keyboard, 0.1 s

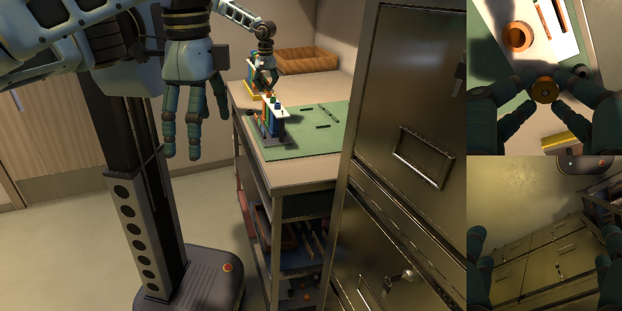R -62 193 400, 0 100 0, 29 0 96, 112, tips 19 -66 131, 19 66 131, -19 66 131, -19 -66 131. L 113 393 1175, 0 100 0, -96 0 27, 16, tips 18 17 131, 19 -16 131, -19 -16 131, -19 16 131. Base. Camera 1402, -3 52 85, 100 6 0

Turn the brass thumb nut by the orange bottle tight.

L> q12 z4 middle 0 1 0 ring 0 -2 0
